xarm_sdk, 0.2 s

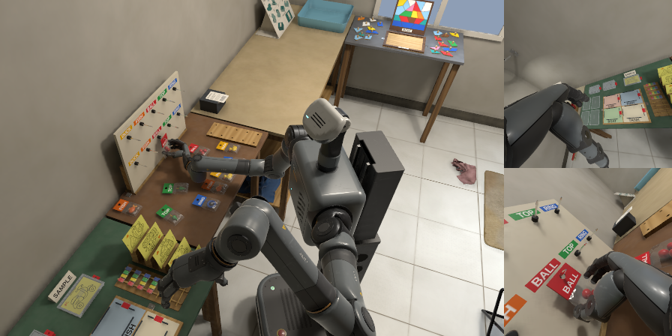R 601 -597 872, 92 -40 -1, -40 -92 2, 53, tips 17 10 124, 27 80 125, 6 80 125, -15 79 121. L 467 387 1355, 0 0 -100, -100 0 0, 96, tips 17 13 122, 29 -106 123, 6 -107 125, -18 -107 121. Base. Camera 414 778 2098, -11 -69 -71, -99 15 1
right.set_servo_cartesian([601.1, -596.8, 871.9, 109.6, -88.6, 47.0])
right.set_gripper_position(472)
right.move_thumb(16.9, 10.2, 123.7)
right.move_index(26.6, 80.1, 124.7)
right.move_middle(5.6, 80.0, 124.7)
right.move_ring(-15.4, 78.8, 120.7)
left.set_servo_cartesian([467.4, 386.7, 1354.8, 180.0, 0.0, -90.0])
left.set_gripper_position(850)
left.move_thumb(16.8, 12.6, 122.0)
left.move_index(29.1, -106.0, 123.5)
left.move_middle(5.6, -106.9, 124.6)
left.move_ring(-18.0, -107.0, 121.0)
base.move(0.0, 0.0, 0.0)

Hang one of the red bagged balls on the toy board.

right.set_servo_cartesian([601.2, -596.8, 870.7, 110.3, -88.6, 46.2])
right.set_gripper_position(342)
right.move_thumb(16.9, 12.2, 123.7)
right.move_index(26.6, 79.1, 124.7)
right.move_middle(5.6, 79.0, 124.7)
right.move_ring(-15.4, 77.8, 120.9)
left.set_servo_cartesian([467.1, 386.6, 1354.9, 180.0, 0.0, -90.0])
